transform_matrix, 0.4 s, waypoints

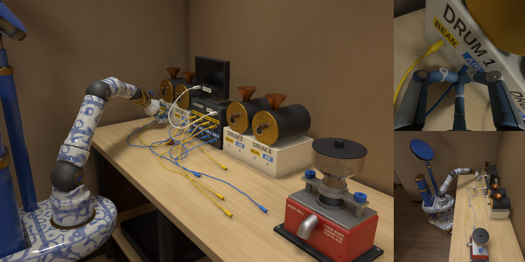R 666 383 45, 74 14 -66, 29 -95 11, 2, tips 0 -11 132, 5 3 129, -9 6 132. Base. Camera -170 -1165 599, 52 78 -34, 83 -56 -1
matrix: 0.614 0.286 0.736 0.666 0.273 -0.951 0.141 0.383 0.741 0.114 -0.662 0.045; gripper: 0.002; thumb: 0.000 -0.011 0.132; index: 0.005 0.003 0.129; middle: -0.009 0.006 0.132
base: 0.000 0.000 0.000

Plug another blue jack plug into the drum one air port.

matrix: 0.614 0.285 0.736 0.666 0.273 -0.952 0.141 0.383 0.740 0.114 -0.662 0.045; gripper: 0.020; thumb: 0.000 -0.017 0.133; index: 0.015 0.009 0.132; middle: -0.016 0.009 0.132
base: 0.000 0.000 0.001
